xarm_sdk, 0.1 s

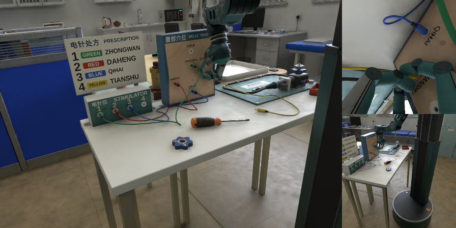R 166 -471 85, 19 -30 -94, 50 -79 35, 9, tips 0 17 120, 9 5 138, -9 5 138. Base. Camera 231 481 348, 11 -92 -39, -99 -8 -7
arm.set_servo_cartesian([166.1, -470.7, 85.2, 159.4, -0.1, 32.5])
arm.set_gripper_position(52)
arm.move_thumb(0.0, 17.3, 120.0)
arm.move_index(8.9, 5.1, 137.6)
arm.move_middle(-9.3, 5.4, 137.5)
base.move(0.0, 0.0, 0.0)

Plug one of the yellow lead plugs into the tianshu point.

arm.set_servo_cartesian([161.9, -473.6, 100.2, 158.0, -0.3, 32.5])
arm.set_gripper_position(145)
arm.move_thumb(0.0, -18.7, 136.0)
arm.move_index(21.9, 13.1, 135.6)
arm.move_middle(-21.3, 12.4, 135.5)
base.move(0.1, 0.0, 0.0)
